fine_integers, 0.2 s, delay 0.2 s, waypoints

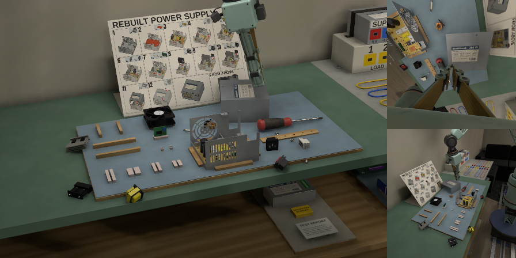R 611 394 146, -11 -20 -97, 88 -48 1, 8. Base. Camera -869 1013 816, 85 -24 -46, -29 -96 -3
61084,39434,14597,25870,15281,-2963,761,0,0,0

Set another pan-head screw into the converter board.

58535,40109,13361,28757,8503,-5234,522,1,-46,2
